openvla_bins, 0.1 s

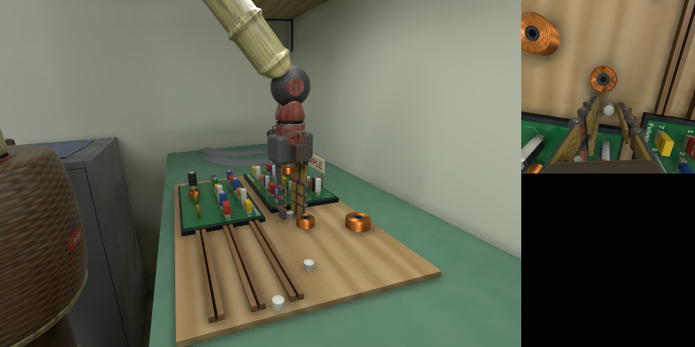R 71 83 671, 3 95 32, -88 18 -45, 30. Camera 325, -4 -95 -31

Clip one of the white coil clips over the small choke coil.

128 128 128 128 128 128 1
